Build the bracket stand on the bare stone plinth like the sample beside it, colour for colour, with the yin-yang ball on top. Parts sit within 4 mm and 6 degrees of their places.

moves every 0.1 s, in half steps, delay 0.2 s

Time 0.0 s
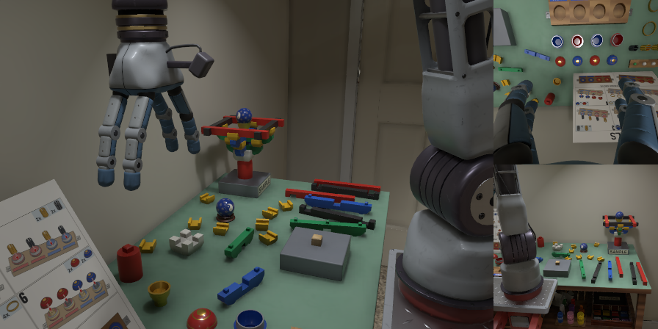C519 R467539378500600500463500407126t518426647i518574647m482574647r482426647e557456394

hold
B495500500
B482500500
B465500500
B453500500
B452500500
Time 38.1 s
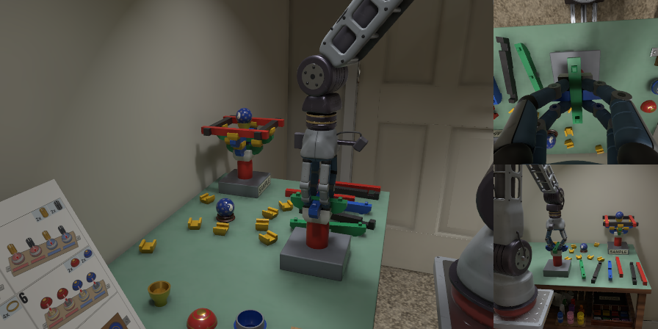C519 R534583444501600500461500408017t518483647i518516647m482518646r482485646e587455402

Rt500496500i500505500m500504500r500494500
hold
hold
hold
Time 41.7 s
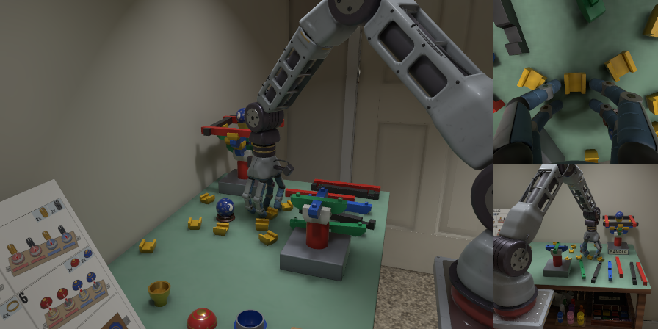C519 R509614501501600500435501424041t518471647i518528647m482529646r482471646e553486449

Rt500504500i500496500m500496500r500504500
R500500500t500508500i500492500m500492500r500507500
Rt500511500i500489500m500489500r500510500
Rt500511500i500488500m500488500r500511500
Rt500502499i500498499m500498499r500505499
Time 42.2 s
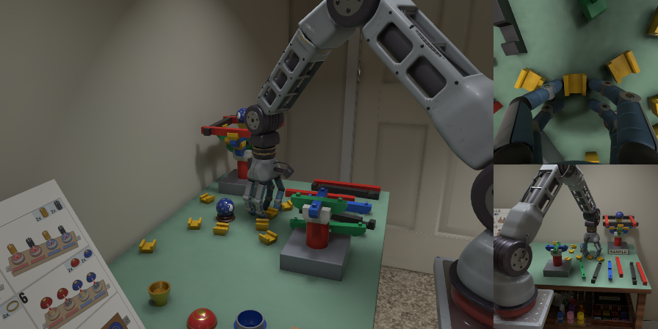C519 R509615501500600500435501424036t518474647i518526647m482526647r482473647e553486449

Rt500507497i500489496m500493497r500507497
Rt500513494i500481491m500487493r500513493
Rt500518493i500475489m500481491r500518491
Rt500517493i500476490m500485493r500514493
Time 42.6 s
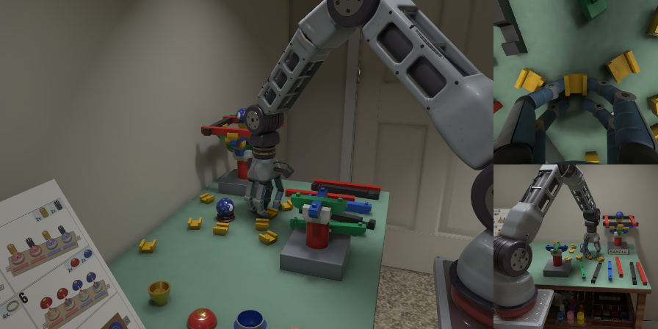C519 R509615501500600500435501424028t518478647i518522647m482518646r482483646e553486449

Rt500518493i500475491m500491497r500509497
Rr500507498
hold
hold
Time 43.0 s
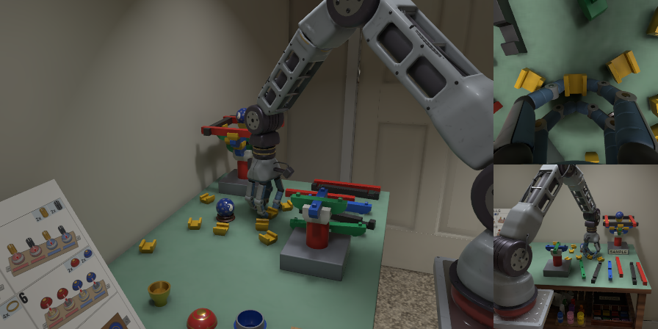C519 R509615501500600500435501424026t518479647i518521646m482506641r482494640e553486449

R500482500
R500462496
R504436480500494502500
R508424461500488500500
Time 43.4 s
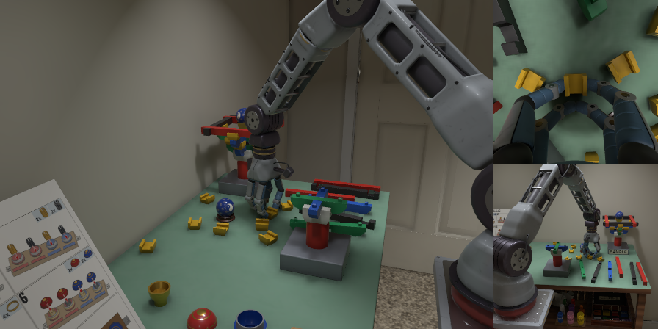C519 R509614501501600500435501424026t518479647i518521647m482505642r482494641e553486449

R513416441500486500500
R514422429500484498500
R516426423498484500500
R517430419498484500500
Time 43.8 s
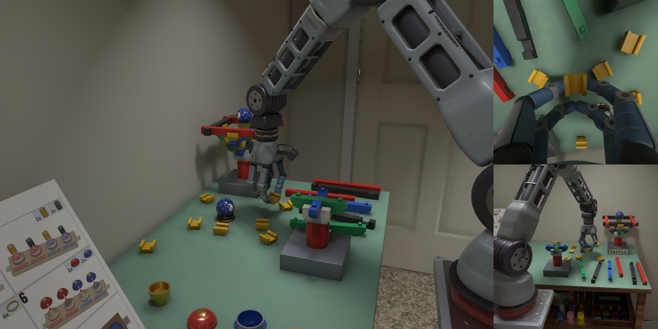C519 R510600494500600501440501420026t518479647i518521647m482505642r482494641e558476440

R519432416498486498500
R518436413500486498500
R518440411500484500500
R520446410498484500500
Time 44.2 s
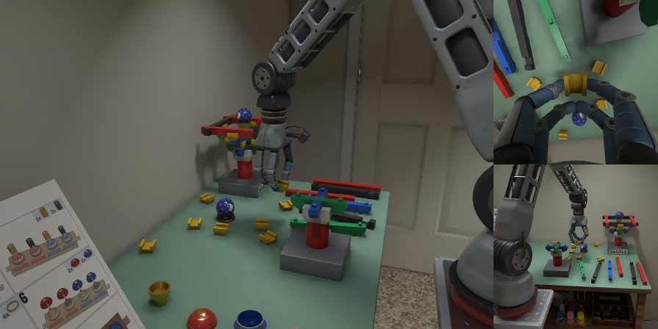C519 R514585478500600501449501414026t518479647i518521647m482505642r482494641e567465425

R520454410498484498500
R518466413498486498500
R513486433500490500500
R509506457498492500500
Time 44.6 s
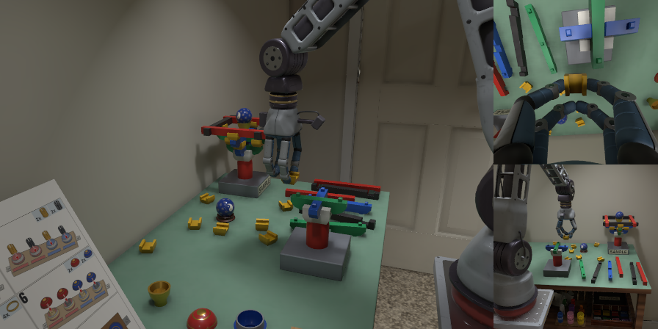C519 R518574460501600501458501409026t518479647i518521647m482505642r482494641e577458411

R504512480
hold
hold
hold
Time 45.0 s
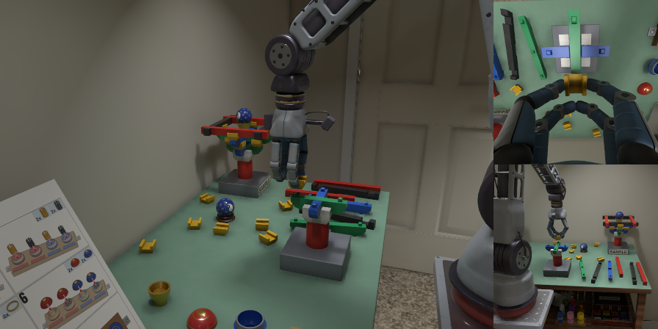C519 R519574450501600501464501407026t518479647i518521647m482505642r482494641e582456405

hold
R500512500500500502500
R500522500
R502524500
R500518500
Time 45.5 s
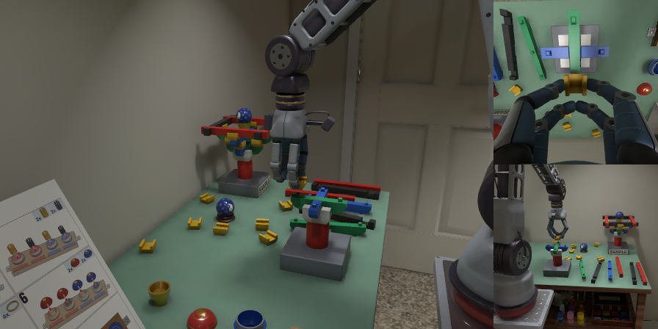C519 R520574450501600500464500407026t518479647i518521647m482505642r482494641e581456405

R500512500
hold
hold
hold
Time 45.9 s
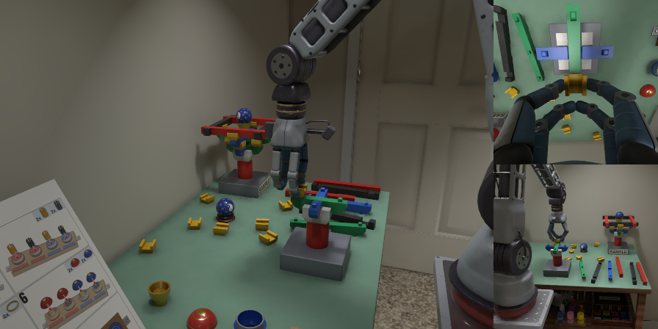C519 R520578450500600500464500407026t518479647i518521647m482505642r482494641e579457407

Rt500509497i500487495m500496498r500504498
Rt500501500i500499500m500499500r500501500
Rt500499500i500501500m500501500r500499500
hold
Rt500499500i500500499m500501500r500499500
Ri500501500m500501500r500499500
Rt500495500i500504500m500505501r500495501
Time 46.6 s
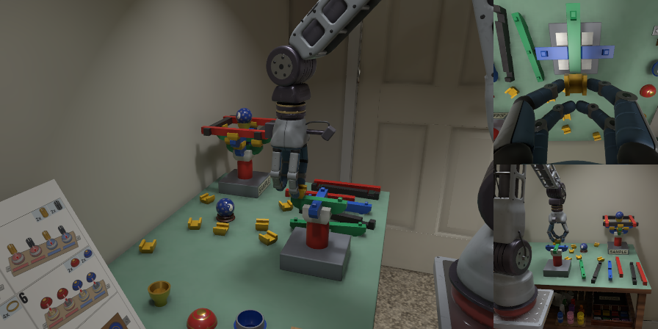C519 R520578450500600500464500407030t518478647i518523647m482507642r482492642e579457407

Rt500491499i500508500m500516503r500485503
Rm500519504r500482504
Rt500496500i500504500m500517503r500484503
Rt500501500r500490502
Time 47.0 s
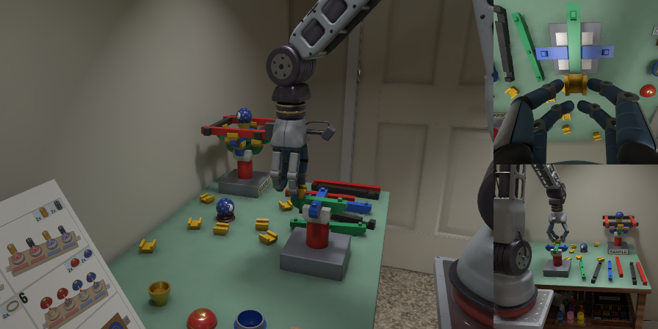C519 R520578450500600500464500407038t518473647i518527647m482512643r482487643e579457407

Ri500499500m500505501
Rt500501500m500503501r500497501
hold
Rm500501500r500499500
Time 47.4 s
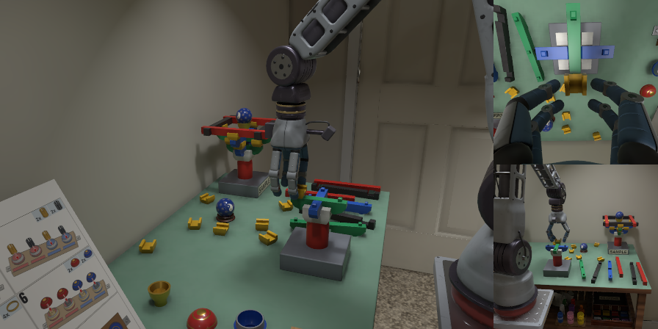C519 R520578450500600500464500407045t518469647i518531647m482528646r482472646e579457407

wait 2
R500482500
R500464504502502500500t500498500i500502500m500502500r500498500
R501448524506514503500m500503500r500497500
R503448549508526503500t500498500
R506470577510534503500
